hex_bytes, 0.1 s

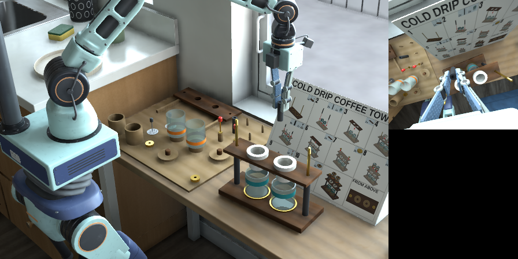R 207 864 1524, 0 100 1, 66 1 -75, 17. Base. Camera 1881, -2 53 85, 100 4 0

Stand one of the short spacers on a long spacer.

78591B7A18028067D8F1A800800800
